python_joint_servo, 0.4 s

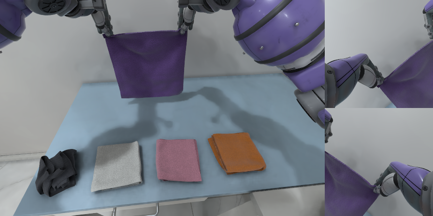R joints 103 35 -48 102 35 -78 42, 659 -120 1142, 46 6 -89, 88 12 47, 0, tips 17 38 125, 22 52 126, 5 50 127, -12 47 122. L joints 127 43 -82 102 46 -62 59, 659 114 1139, 46 -7 -88, -87 13 -47, 0, tips 14 -41 124, 21 -45 124, 5 -51 127, -12 -47 122. Torso joints 396. Base. Head -6 46. Camera 176 -7 1277, 69 -7 -72, -10 -100 0
right.servo_j([1.805, 0.605, -0.835, 1.779, 0.617, -1.362, 0.731])
right.gripper.move(0.000)
right.move_thumb(0.017, 0.038, 0.125)
right.move_index(0.022, 0.052, 0.126)
right.move_middle(0.005, 0.050, 0.127)
right.move_ring(-0.012, 0.047, 0.122)
left.servo_j([2.223, 0.752, -1.432, 1.775, 0.806, -1.088, 1.038])
left.gripper.move(0.000)
left.move_thumb(0.014, -0.041, 0.124)
left.move_index(0.021, -0.045, 0.124)
left.move_middle(0.005, -0.051, 0.127)
left.move_ring(-0.012, -0.047, 0.122)
torso.move(0.396)
base.move(0.000, 0.000, 0.000)
head.move(-0.098, 0.801)

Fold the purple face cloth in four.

right.servo_j([1.805, 0.605, -0.834, 1.780, 0.618, -1.361, 0.731])
right.move_thumb(0.019, 0.072, 0.108)
right.move_index(0.019, 0.031, 0.116)
right.move_middle(0.005, 0.037, 0.120)
right.move_ring(-0.012, 0.048, 0.122)
left.servo_j([2.224, 0.752, -1.433, 1.775, 0.807, -1.090, 1.037])
left.move_thumb(0.019, -0.072, 0.108)
left.move_index(0.019, -0.029, 0.115)
left.move_middle(0.005, -0.038, 0.120)
left.move_ring(-0.012, -0.048, 0.122)
base.move(0.000, 0.000, -0.001)
head.move(-0.100, 0.801)
